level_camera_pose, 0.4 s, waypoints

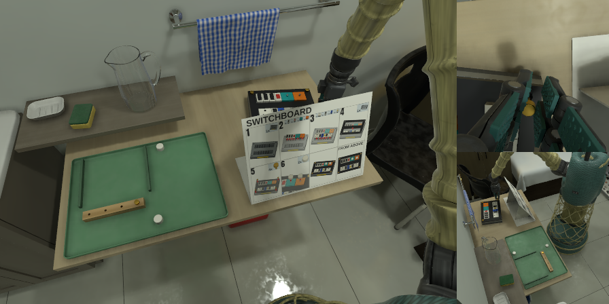R 362 709 682, 0 100 -1, -12 -1 -99, 14. Base. Camera 800, 0 82 57, 100 0 0
R591677420500600499488499401014 B500500500

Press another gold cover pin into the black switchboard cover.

R591678420500600499488499401007
